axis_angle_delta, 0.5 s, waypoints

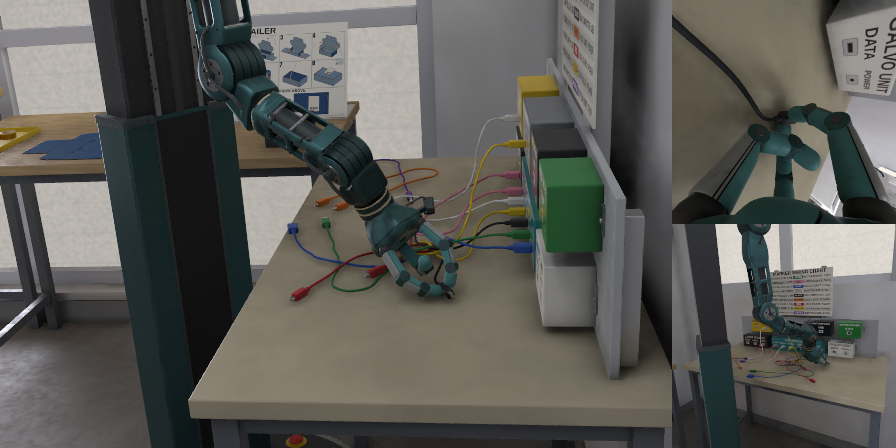R 462 97 15, 73 10 -67, 60 -56 57, 21, tips 0 29 104, 13 7 150, -11 6 149. Base. Camera 1286 -814 554, -72 62 -33, 67 74 -7

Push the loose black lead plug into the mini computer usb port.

position: 0.0 0.0 0.0; rotation: -0.98 0.19 -0.10 0.1; gripper: 2.9; thumb: 0.0 0.0 0.0; index: -0.1 0.0 0.0; middle: -1.2 0.7 -0.3
base: 0.0 0.0 0.0
